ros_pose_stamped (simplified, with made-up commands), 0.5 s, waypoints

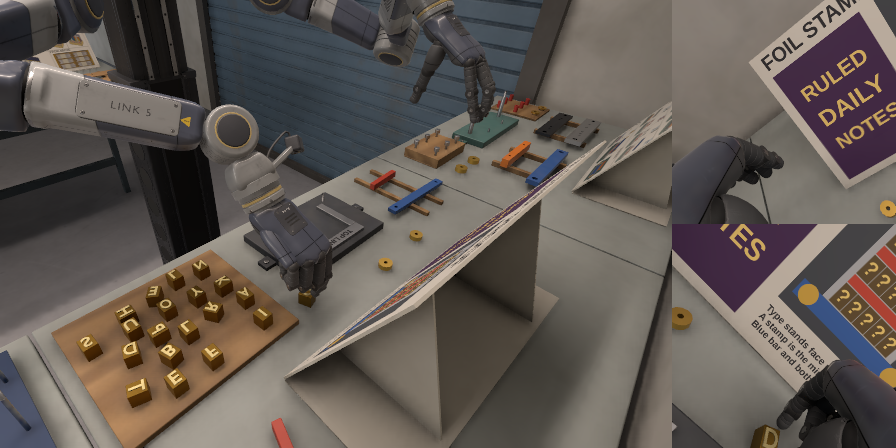R 531 -139 890, -1 0 -100, 99 13 -1, 15, tips 15 25 125, 15 68 126, 6 43 74, -10 40 66, -21 39 59. L 543 187 1089, 0 0 -100, -100 0 0, 96, tips 15 12 123, 21 -106 124, 4 -106 125, -13 -107 122, -28 -104 102. Base. Camera 825 -433 1305, -51 63 -59, 75 66 5
right_pose: {position: {x: 0.5306, y: -0.1394, z: 0.8902}, orientation: {x: -0.660, y: -0.751, z: 0.003, w: 0.002}}
right_gripper: {position: 0.0152}
right_thumb: {thumb_x: 0.0148, thumb_y: 0.0253, thumb_z: 0.1249}
right_index: {index_x: 0.0148, index_y: 0.0675, index_z: 0.1258}
right_middle: {middle_x: 0.0065, middle_y: 0.0435, middle_z: 0.0743}
right_ring: {ring_x: -0.0099, ring_y: 0.0401, ring_z: 0.0658}
right_little: {little_x: -0.0213, little_y: 0.0389, little_z: 0.0593}
left_pose: {position: {x: 0.5426, y: 0.1873, z: 1.0891}, orientation: {x: 0.707, y: -0.707, z: -0.001, w: 0.001}}
left_gripper: {position: 0.0960}
left_thumb: {thumb_x: 0.0151, thumb_y: 0.0120, thumb_z: 0.1231}
left_index: {index_x: 0.0211, index_y: -0.1057, index_z: 0.1242}
left_middle: {middle_x: 0.0040, middle_y: -0.1062, middle_z: 0.1253}
left_ring: {ring_x: -0.0125, ring_y: -0.1069, ring_z: 0.1215}
left_little: {little_x: -0.0281, little_y: -0.1044, little_z: 0.1022}
base: {forward: 0.0000, left: 0.0000, turn_left: 0.000}

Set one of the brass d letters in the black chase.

right_pose: {position: {x: 0.5333, y: -0.1391, z: 0.8901}, orientation: {x: -0.592, y: -0.806, z: -0.002, w: 0.006}}
right_thumb: {thumb_x: 0.0147, thumb_y: 0.0253, thumb_z: 0.1250}
right_index: {index_x: 0.0147, index_y: 0.0676, index_z: 0.1258}
right_middle: {middle_x: 0.0061, middle_y: 0.0436, middle_z: 0.0737}
right_ring: {ring_x: -0.0100, ring_y: 0.0400, ring_z: 0.0658}
right_little: {little_x: -0.0207, little_y: 0.0390, little_z: 0.0586}
left_pose: {position: {x: 0.5427, y: 0.1875, z: 1.0888}, orientation: {x: 0.707, y: -0.707, z: 0.000, w: 0.001}}
base: {forward: -0.0001, left: 0.0001, turn_left: 0.000}
